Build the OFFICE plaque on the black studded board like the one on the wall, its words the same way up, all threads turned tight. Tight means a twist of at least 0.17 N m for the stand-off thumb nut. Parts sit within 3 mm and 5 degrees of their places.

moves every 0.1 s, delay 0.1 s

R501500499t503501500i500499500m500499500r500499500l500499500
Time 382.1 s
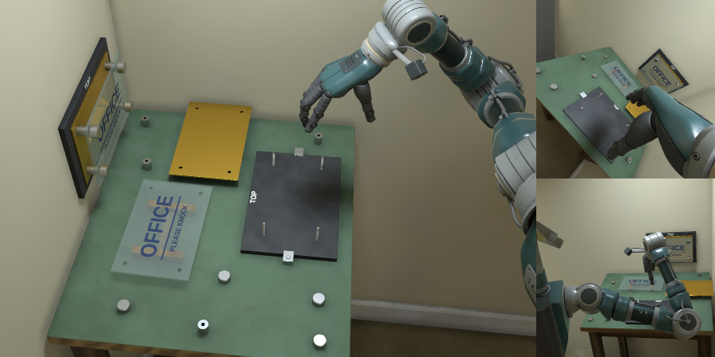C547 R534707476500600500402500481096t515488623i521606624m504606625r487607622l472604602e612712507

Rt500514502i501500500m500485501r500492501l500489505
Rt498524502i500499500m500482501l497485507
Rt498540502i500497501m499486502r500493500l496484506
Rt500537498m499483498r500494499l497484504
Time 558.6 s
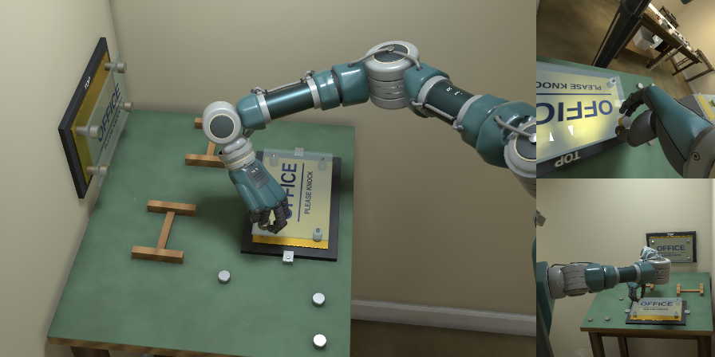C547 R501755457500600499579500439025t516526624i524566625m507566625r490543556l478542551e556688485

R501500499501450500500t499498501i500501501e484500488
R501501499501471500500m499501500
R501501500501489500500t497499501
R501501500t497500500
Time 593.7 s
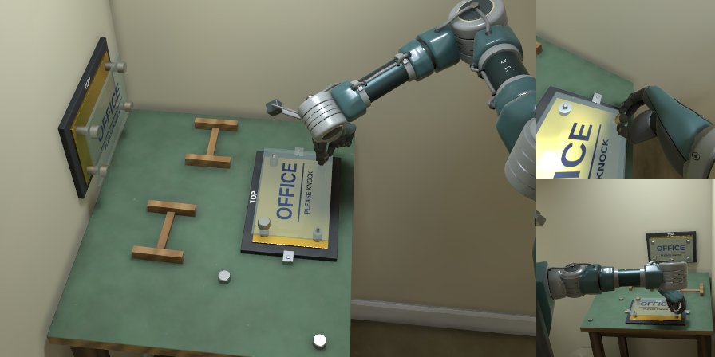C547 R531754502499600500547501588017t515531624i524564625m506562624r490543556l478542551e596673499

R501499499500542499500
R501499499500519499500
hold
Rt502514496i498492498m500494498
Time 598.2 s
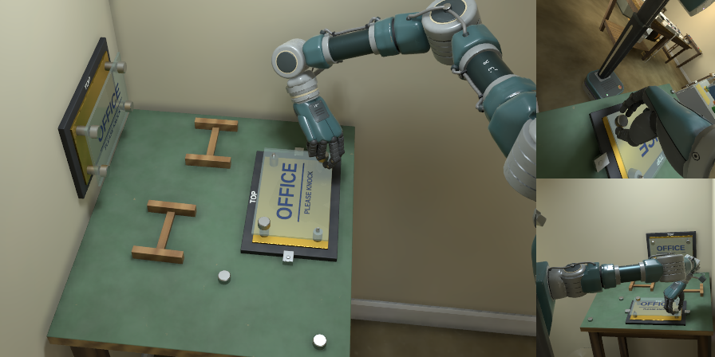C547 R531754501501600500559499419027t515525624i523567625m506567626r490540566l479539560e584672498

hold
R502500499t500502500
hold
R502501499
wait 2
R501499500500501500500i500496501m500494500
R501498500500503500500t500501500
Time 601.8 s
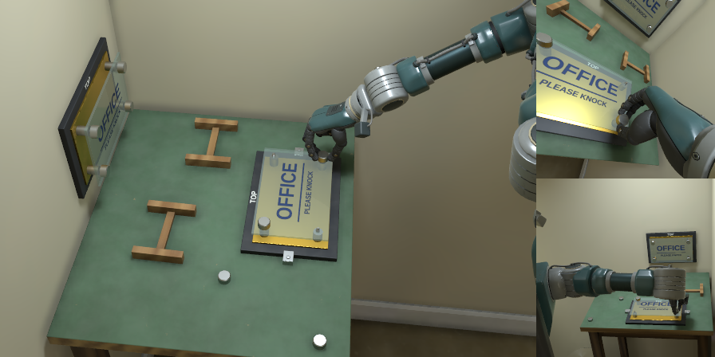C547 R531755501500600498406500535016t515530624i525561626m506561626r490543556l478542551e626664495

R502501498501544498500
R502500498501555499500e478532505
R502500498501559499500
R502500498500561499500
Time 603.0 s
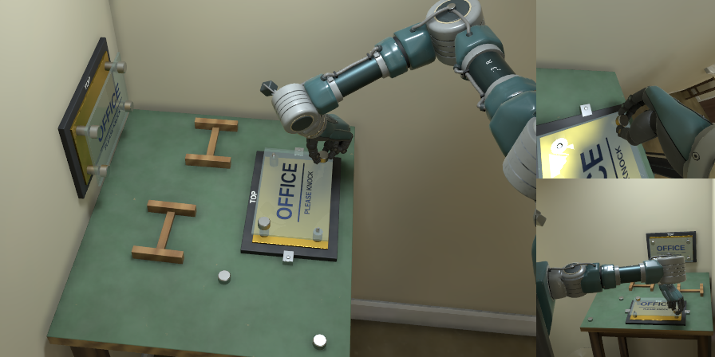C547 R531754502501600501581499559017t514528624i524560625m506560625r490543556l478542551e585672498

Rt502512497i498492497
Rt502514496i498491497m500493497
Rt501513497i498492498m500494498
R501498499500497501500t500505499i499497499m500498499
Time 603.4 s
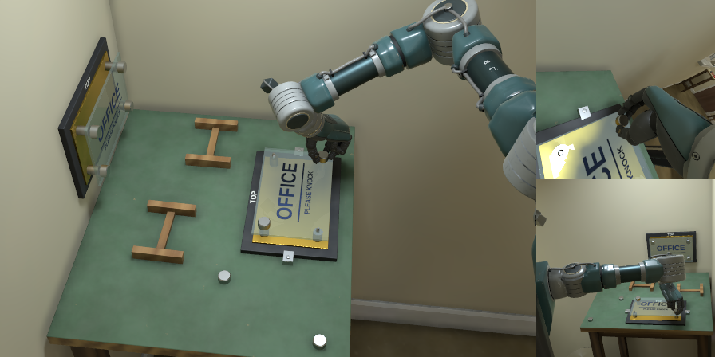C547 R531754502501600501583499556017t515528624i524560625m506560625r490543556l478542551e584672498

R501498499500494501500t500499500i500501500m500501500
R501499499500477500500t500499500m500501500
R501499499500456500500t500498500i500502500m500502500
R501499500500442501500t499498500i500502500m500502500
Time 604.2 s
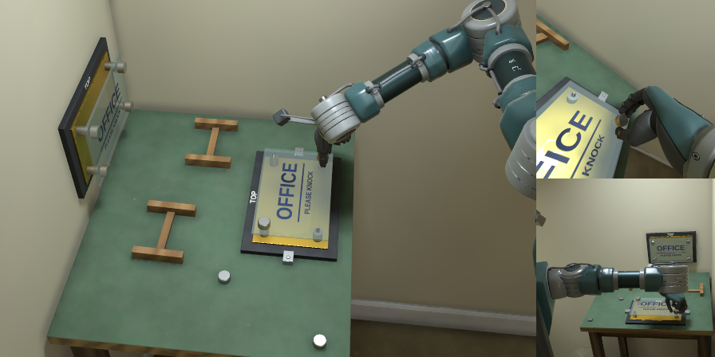C547 R531754502500600500502500600026t515524624i524565626m506565626r490543556l478542551e604673500

R501500499500440501500r500498506l501498506
R501500499500442501500l501499503
R500500499500444501500
R500499499500455501500r500500502l500500502
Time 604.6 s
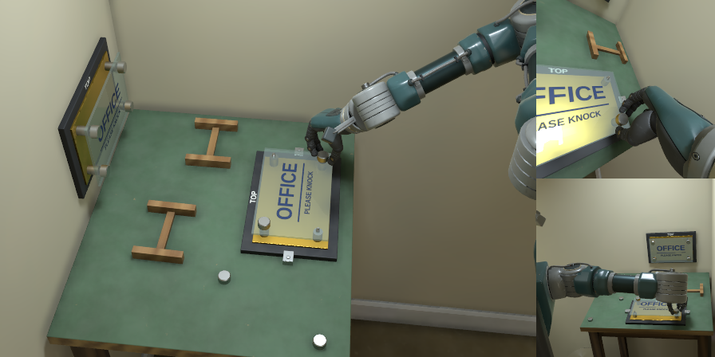C547 R531754501501600500427501568026t515526624i524567626m506568626r490541562l478539556e623667497

R499499500500473501500i499500500r500500502e494476499
R499499500499486501500r500500502
R500500499499490501500r500500502l501500502e493491500
R501500499500490500500
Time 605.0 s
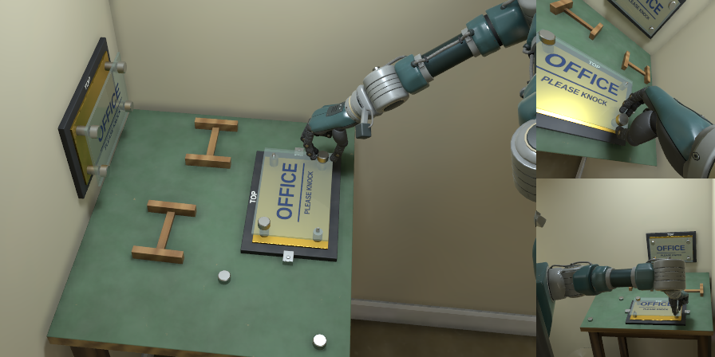C547 R531755501501600500404501529026t515526624i524567626m506568626r490541564l478539558e622657496

R500500499500490500500e488489501
R500500498500491500500
R500500498499490500500e482484500
R500500498500490500500e478483500
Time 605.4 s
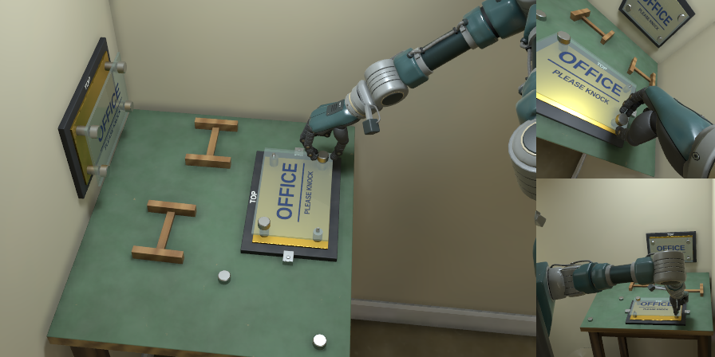C547 R531754501501600499401501515026t515526624i523567626m506568626r490541566l479539559e619652496

R500500501501491500500e491496501
R501501498501491500500
R501501496500490500500e519525502
R502501496499487500500e517531502
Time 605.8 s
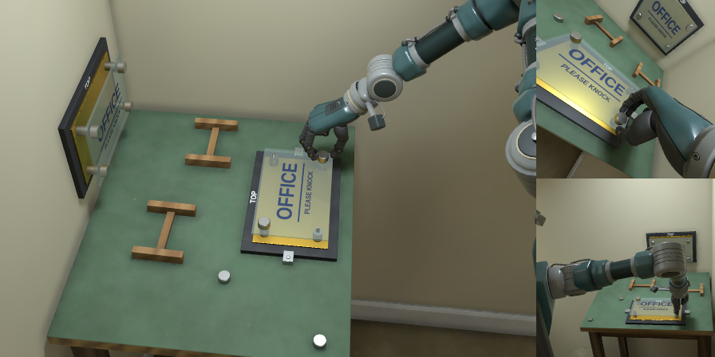C547 R532755502501600499400501502026t515526624i523567626m506568626r490541566l479539559e616650496

R502501497499480500500e515536502
R501501497499473500500i501499499
R501501497500470500500m500500499
R501501498500465500500
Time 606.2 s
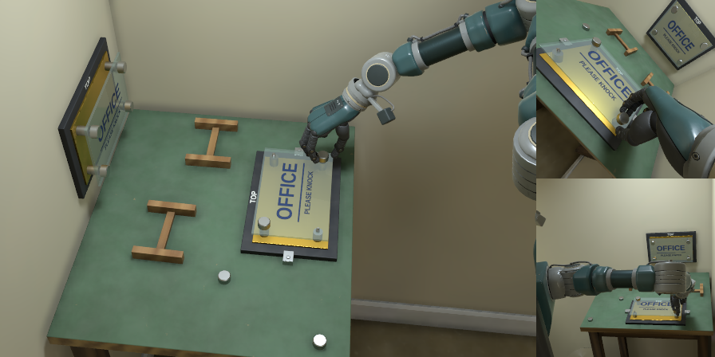C547 R532755501501600499403500476026t515526624i523568626m506567625r490541566l479539559e623662496

R501501498500454500500
R500501498500444500500
R499501498500439500500i499500501m501499501
R498501499501438500500t496505499m501500500
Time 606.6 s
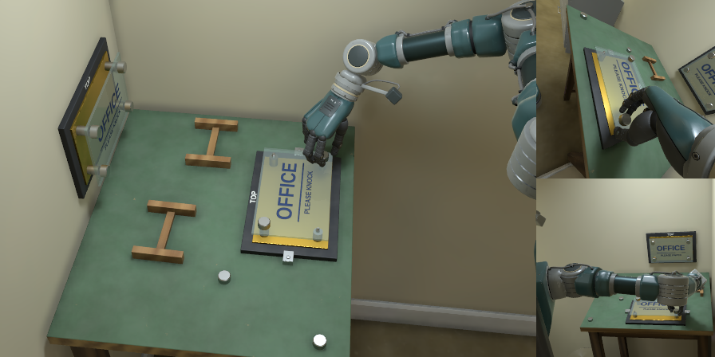C547 R532755501501600499427500432029t518524625i524567625m506568625r490541566l479539560e616673498

R497501500501438501500t493510498i499499500m500498500r500500499l500500499
R496501500501438501500t490511498i500497499m499497499r500500497l500500497
R494501500501438501500t487507498i500498499m499498499l501500497
R492500498501446501500t485501500r500500497
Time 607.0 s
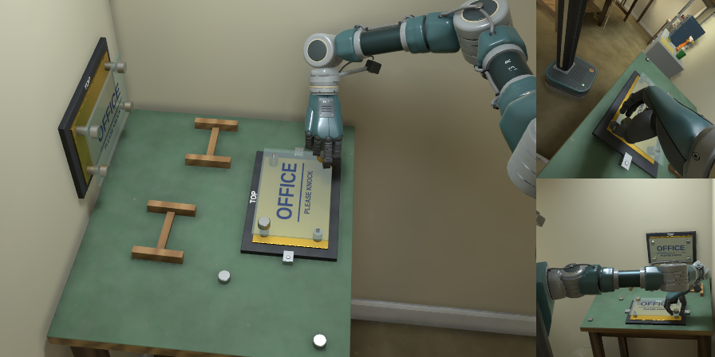C547 R534755502501600499513498401020t531531623i523565625m506566625r490541564l479539558e594673499

R491499496501468501500t484496502i500501501m500501501r500500497l501501498
R496500496501488500500m501501501
Rl500501499
R499500496t492504499m500501500r500500501
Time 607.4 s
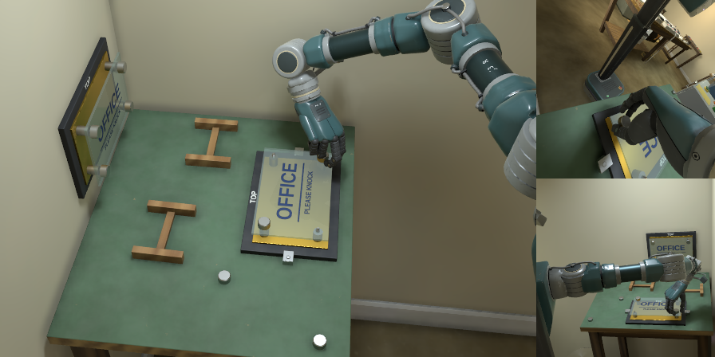C547 R532755502501600499559499419025t523526625i524567626m506565624r490541561l479540555e583672498

Rt492504499i500499499l500500501
Rt492507498i500498499r500500502l500499502
R498498497501501500500t493513497i500496499m500497500r500501500l500500501
R497497497501502500500t494518495i499493498m500495498r500501498l500500498
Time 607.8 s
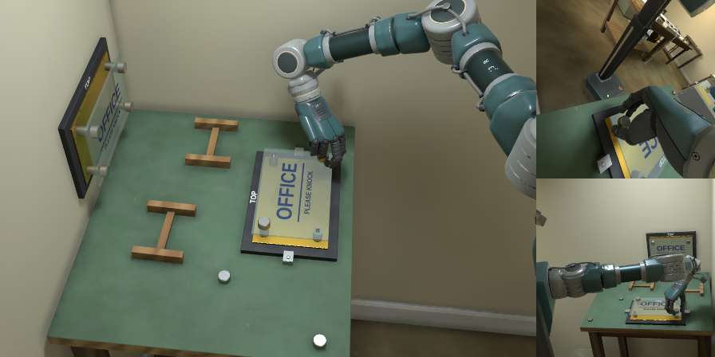C547 R532755502501600499559499419026t523525625i524566625m506566624r490541562l479540556e583672498

R497497497501503501500t494519495m500495498
R498498496501503501500t494518494i499494498m500496498r500500497l501501498
R500499497501504500500t496513496m500496499r500501497l501501498
R499499497500512500500t496514496m500495499l500501498
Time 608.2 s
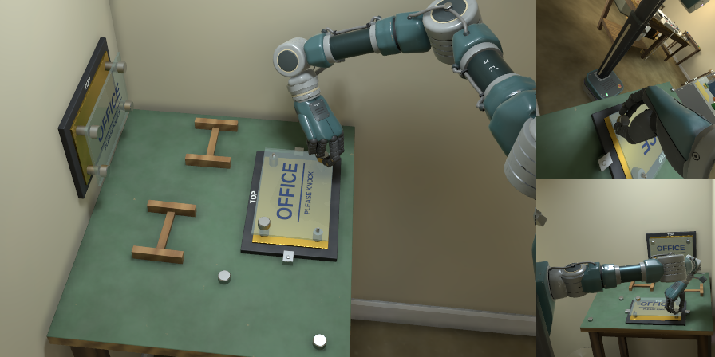C547 R532754502501600500555500417016t521531623i523561624m506564624r490542559l479540554e584672498

R499499497500532501500r500501497l500500498
R500499497501551501500l500501498e537506505
R500499497501560500500
R499499497500561500500m499494498
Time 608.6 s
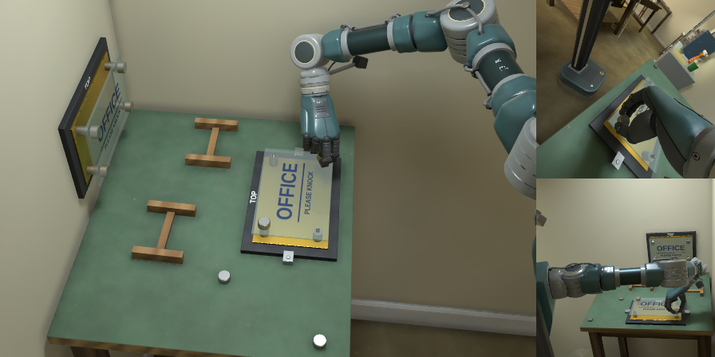C547 R532754502501600501509500400016t520532624i523561624m506564624r490543556l478542551e592673499

R498499498500562500500t498514496
R498499498500562501500
R498499499501561501500
R499499500500555501500
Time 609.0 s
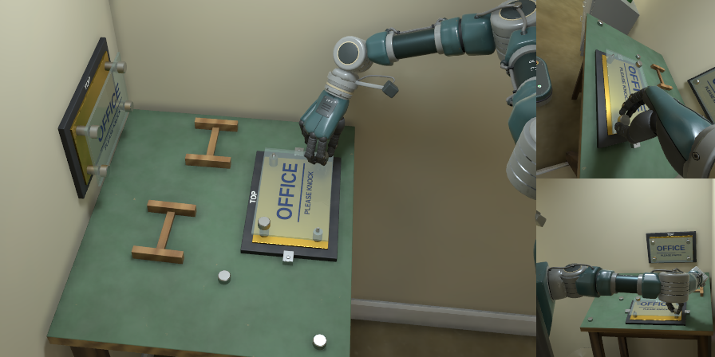C547 R532754501502600500431501428016t520532624i523561624m506564625r490543556l478542551e614673499

R499499500500542501500e518482496
R499499500500531501500
R499500501501525500500t499512496i499495499m500492497
R499500501501524500500t499514495i499494499m500491496
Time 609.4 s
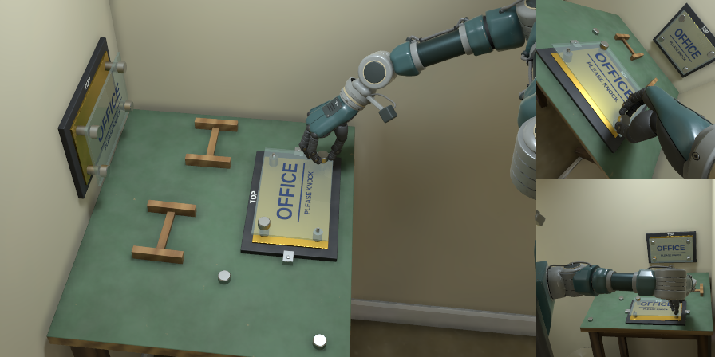C547 R531755500501600499403501476016t520533624i523562624m505565625r490543556l478542551e623665496

R499499501501522500500e479465499
R500499501500518500500e478469498
R501499499499513500500e495492499
R502500500500511500500e515519501
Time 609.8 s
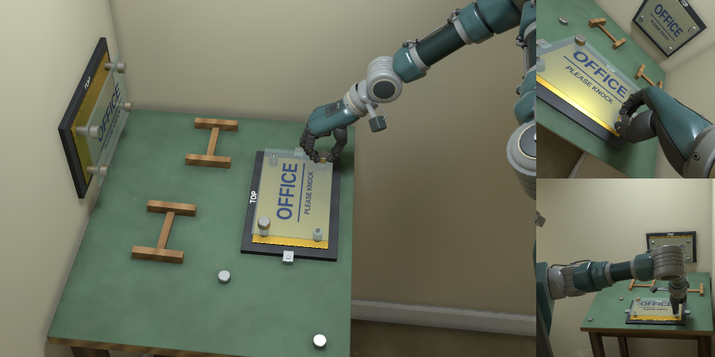C547 R531755500501600498400501504015t521533624i523562624m506564625r490543556l478542551e616651496

R502500500501512500500
R502500500501512500500
R502501501500512499500
R502501501500512499500
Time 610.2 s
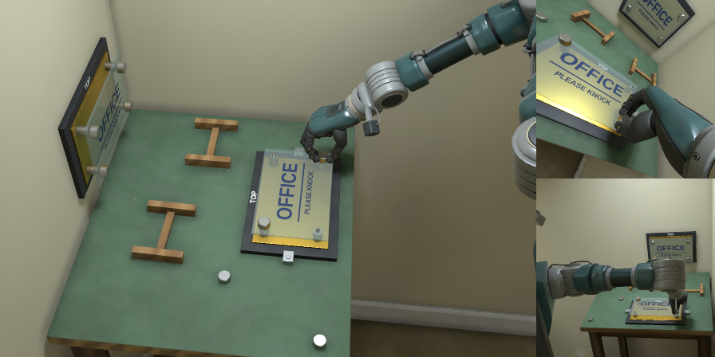C547 R531755500500600498402500519015t520533623i523562625m506564625r490543556l478542551e623658496

R503501501500512499500
R503501501500512499500
R503501501500511499500
R503501501501517499500t499512496
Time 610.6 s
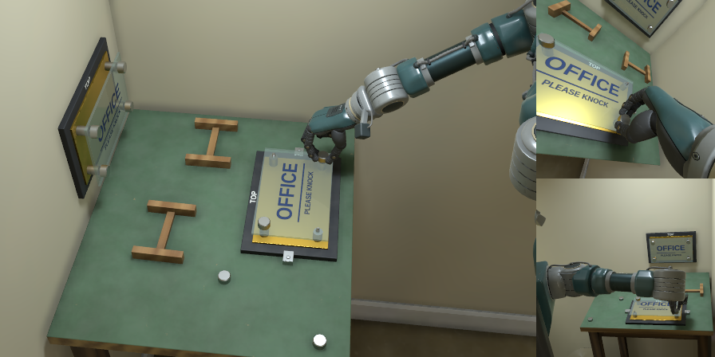C547 R531755500500600498406501534015t520534623i523562625m506565624r490543556l478542551e626664495

R503501501501533498500
R502500501501549498500
R502500501501557499500e471527506
R502500501501560499500
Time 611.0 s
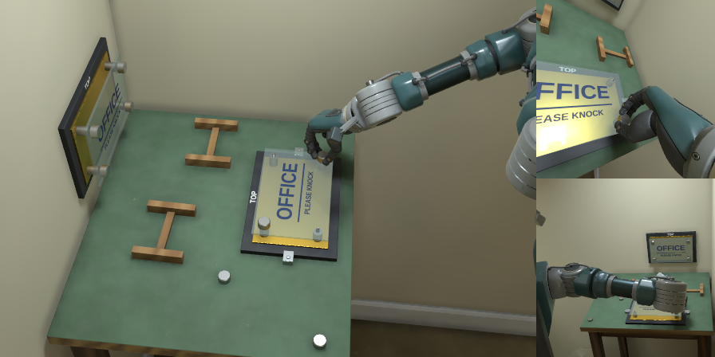C547 R530754501500600498434501575015t521534623i523562625m506565625r490543556l478542551e626674496

R503500500500561498500
R503500500500561498500e438494507
R504499500500561498500e435485503
R504499500500561499500
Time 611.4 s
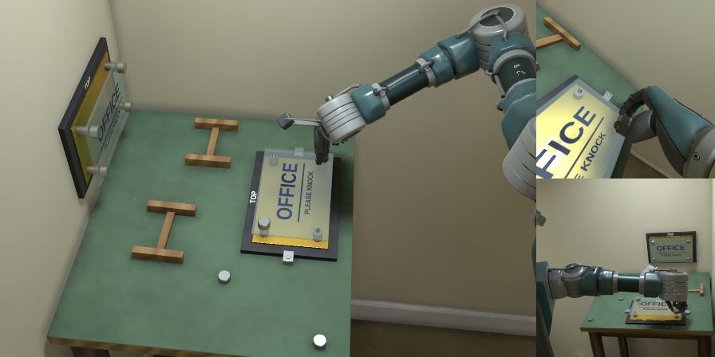C547 R530754502499600499512501599015t522533623i523562625m506564624r490543556l478542551e606677499

R504499499500561499500
R504498498500556499500
R504498498500535498500
R503498497499514499500
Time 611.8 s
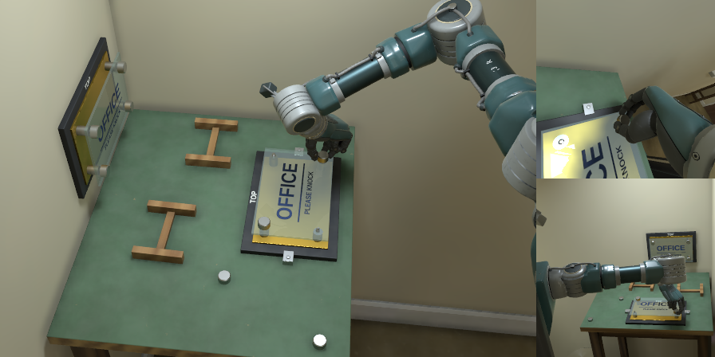C547 R530754503499600501580500561015t522533624i523561624m506563624r490543556l478542551e586672499

Rt496514496
R503499497
Rt497510497i499496499m500495498
R503499497500497500500t499503499i500499500m500499500
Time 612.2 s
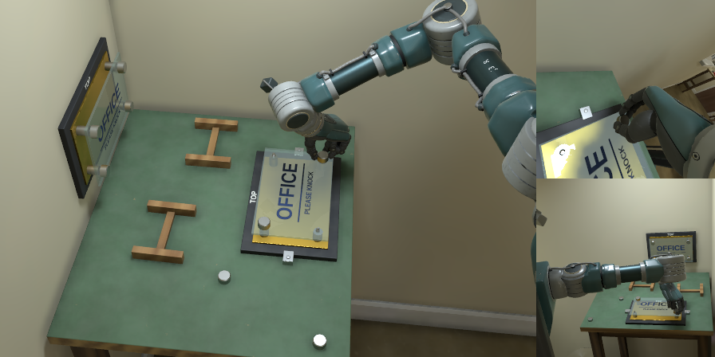C547 R531754503500600501583500556015t523532624i523561624m506563624r490543556l478542551e584672498

R503498498500490500500t500499500i500501500m500501500
R503499498499470500500t500499500i500501500m500502500
R502500498499451500500t499499500i500502500m500502500
R502500499499441500500m500502500
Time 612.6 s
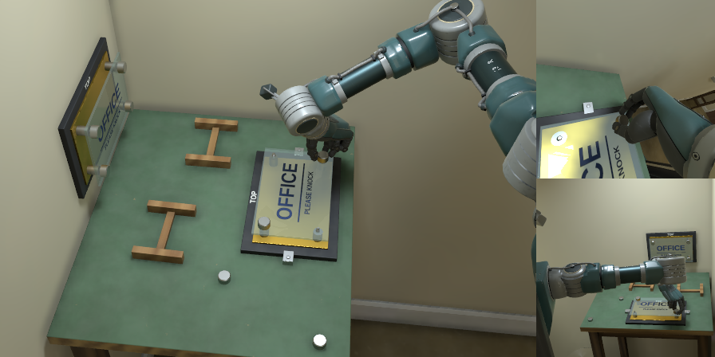C547 R531754502500600501565500576019t524530624i523563625m506564624r490543556l478542551e587672499

R501500499500438500500m500500499
R501500499500438500500m500499500
R501500498500437500500t498500499
R501499498500437500500e555489494
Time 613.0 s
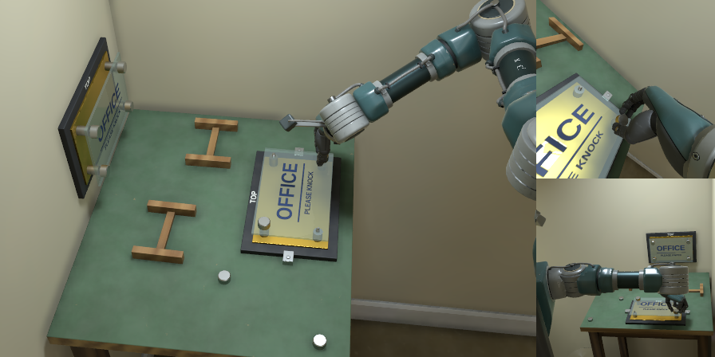C547 R531754502500600500487500599020t524529624i523564625m506565624r490543556l478542551e605672500

R501499498500438500500
R501499498500443501500
R500500498500447501500i500499499
R500499498500459501500
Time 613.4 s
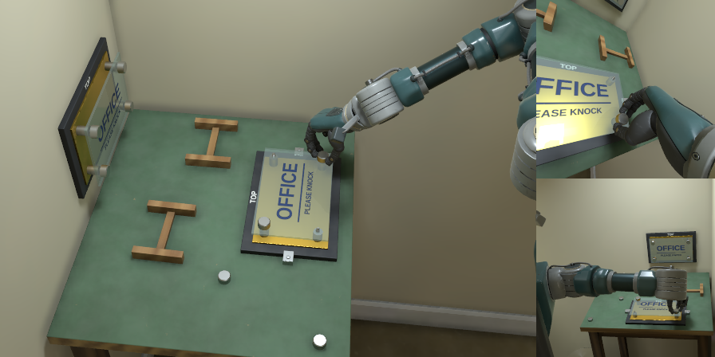C547 R531755501501600499419501558021t522529623i523566625m506564624r490543556l478542551e622665497

R499499498500475501500t500500501i499497499
R499499498500486501500m500501499
R500499498500490501500e493492500
R501499499500491501500
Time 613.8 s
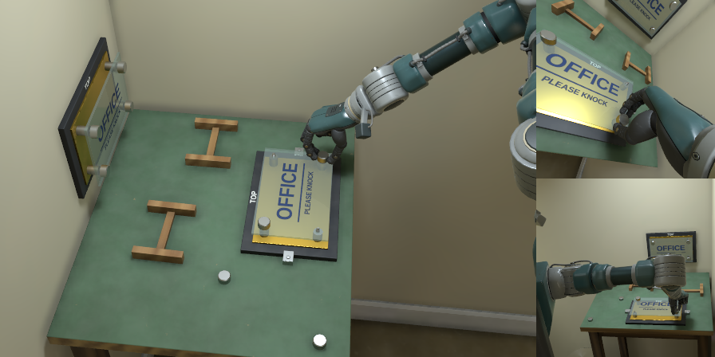C547 R531755501501600499404501528021t522529624i523564624m506565624r490543556l478542551e620656496

R501499500500492500500i500498500
R500499499500492500500m500499501
R500500499500492500500
R501499499500492500500
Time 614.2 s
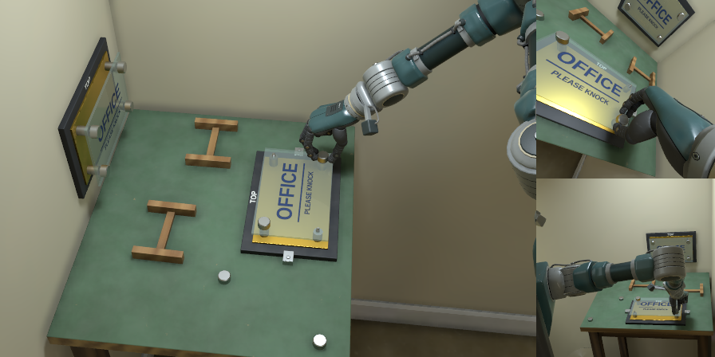C547 R531755501501600499401501517021t522529624i523564625m506565624r490543556l478542551e617651496

R500499498500491500500i500498499
R499499498500491501500
R499500498501492501500i500497499
R500501497500492500500t500501499
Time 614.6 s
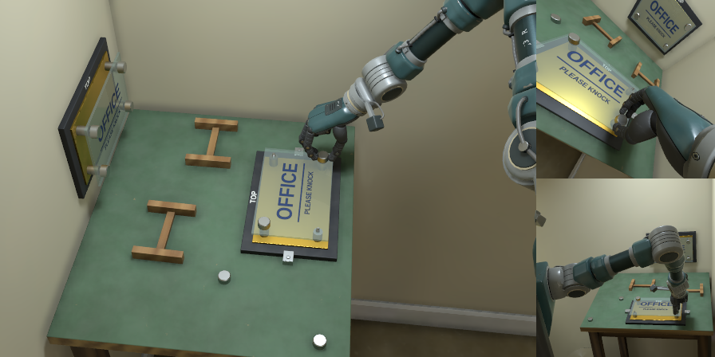C547 R531755502501600499400501505021t523528624i523564624m506564624r490543556l478542551e604640494

R501501497500491500500
R501501498500486500500t500503499
R500500498500475500500e470497495
R500500498500465500500i500501500
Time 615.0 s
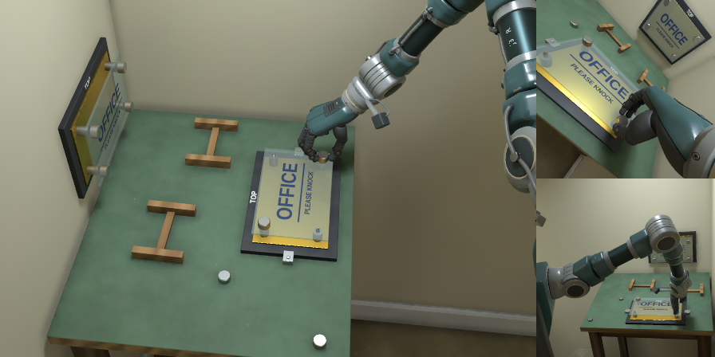C547 R531755501500600499401500488020t523528624i523563624m506564624r490543556l478542551e593635492

R501500498500458499500
R501500499500449500500
R501500499500442500500t498503500
R501500500500439500500
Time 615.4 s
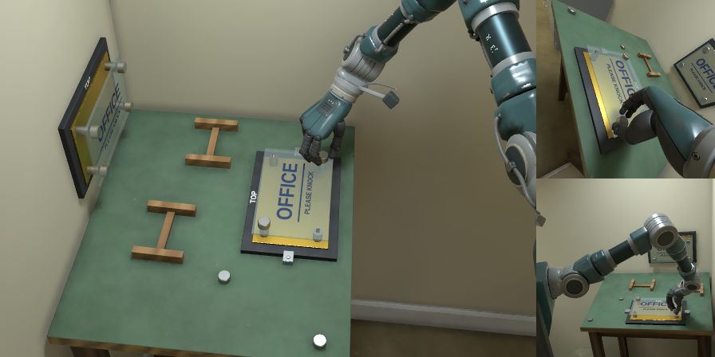C547 R532755501501600499428500431020t525529624i523563624m506564624r490543556l478542551e581637491

R500500500501439500500
R499500500501439500500t496502499i500501500
R499499499501439500500
R499499499500439501500t495502499e488532503
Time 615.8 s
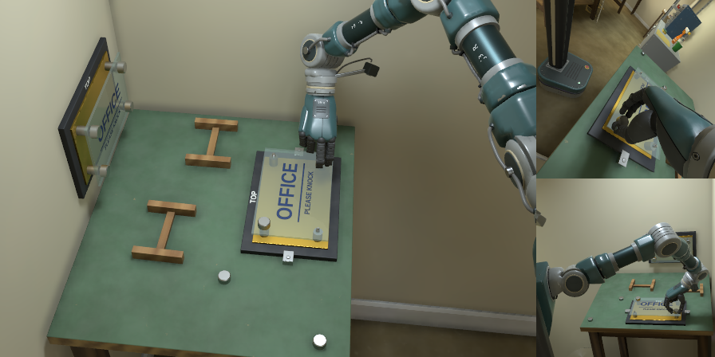C547 R532755501502600500505500400019t525530624i523564624m506564624r490543556l478542551e575648493

R498498499500448501500t495502500
R498498498500470501500t494501500
R499498497
hold
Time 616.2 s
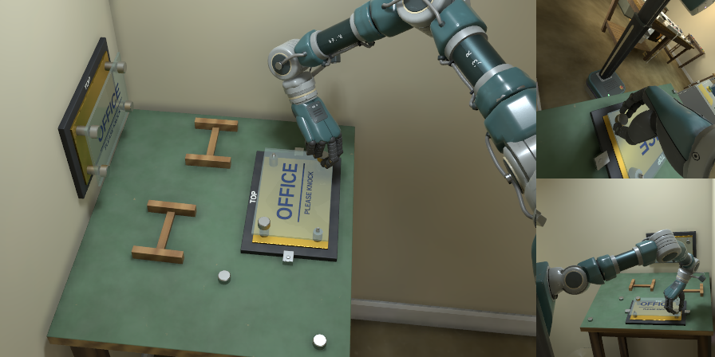C547 R531755502501600500559499419021t522529624i523565624m506564624r490543556l478542551e571656493

hold
R502498499500501500500t493498500i501504501m501497501r500498510l501497509
R503498499500503500500
R504499499500504500500t495498501m500496501l500498507
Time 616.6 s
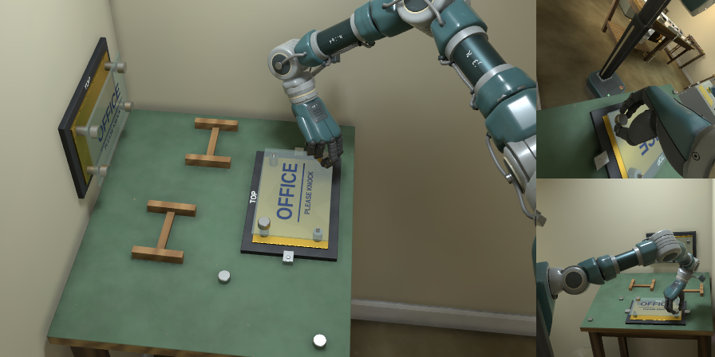C547 R532755502501600500558499419023t517527624i524567625m506563625r490541561l479540555e571656493

R503499499500504500500m500495500
R502499500500504500500m500495500
R502499500500507500500t500503499m500499499
R502500499500526501500t501509498i499497500m500496498r500500499l500500499
